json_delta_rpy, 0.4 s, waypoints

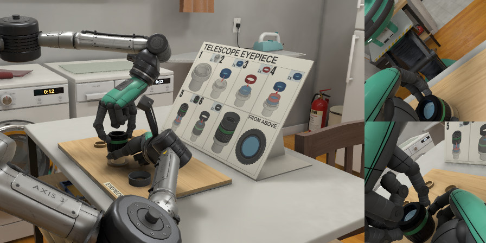R 489 77 42, -46 77 -44, 86 51 0, 26, tips 16 20 124, 15 77 125, 7 45 63, -10 43 56, -22 42 51. L 488 80 84, 0 -2 -100, 100 -6 0, 41, tips 16 -17 124, 24 -74 125, 7 -74 125, -10 -43 56, -22 -42 51. Camera 44 -739 398, 59 76 -29, 80 -60 3

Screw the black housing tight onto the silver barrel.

{"right": {"position": {"x": 0.2, "y": -0.1, "z": 0.0}, "grip": 0.11, "thumb": {"thumb_x": 0.6, "thumb_y": 17.2, "thumb_z": -3.9}, "index": {"index_x": 1.7, "index_y": -17.3, "index_z": -3.1}, "middle": {"middle_x": 0.0, "middle_y": 0.1, "middle_z": 0.0}, "ring": {"ring_x": -0.1, "ring_y": 0.3, "ring_z": -0.3}, "little": {"little_x": 0.4, "little_y": 0.0, "little_z": 0.0}}, "left": {"position": {"x": -0.9, "y": 0.9, "z": -0.3}, "rotation": {"roll": 0.6, "pitch": 0.0, "yaw": -5.7}, "grip": 0.27, "thumb": {"thumb_x": 1.4, "thumb_y": -23.1, "thumb_z": -5.1}, "index": {"index_x": -1.6, "index_y": 11.7, "index_z": -2.2}, "middle": {"middle_x": -0.1, "middle_y": 10.6, "middle_z": -3.0}, "ring": {"ring_x": -0.1, "ring_y": 0.6, "ring_z": 0.1}, "little": {"little_x": 0.3, "little_y": 0.0, "little_z": 0.0}}}
